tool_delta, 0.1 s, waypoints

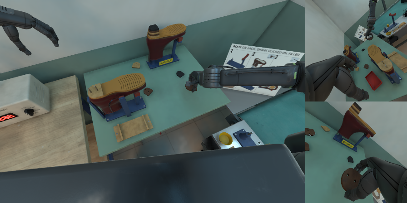R 204 518 388, 0 100 2, 2 -2 100, 56, tips 13 4 104, 20 73 106, 6 73 105, -8 34 48, -18 34 44. L -340 252 332, 0 100 0, -84 0 -54, 66, tips 13 0 105, 18 -79 105, 3 -79 105, -10 -79 102, -23 -79 90. Base. Head -5 61. Camera 662, 0 87 49, 100 0 0

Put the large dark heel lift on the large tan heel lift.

R592489431501500486486t501520499i499489500m500490499r499501499l500500500 L500500500501500501499t500501500i500499500m500500500r500500500l500499499 B500500500 E501498
